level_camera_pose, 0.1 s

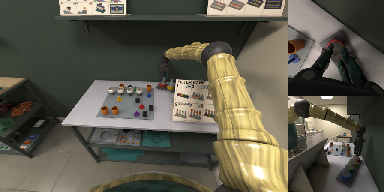R 193 542 917, 0 100 0, 98 0 22, 23. Base. Head -13 40. Camera 646, 0 64 76, 100 0 0
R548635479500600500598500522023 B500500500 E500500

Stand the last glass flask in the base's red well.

R548636479500600500598500522054
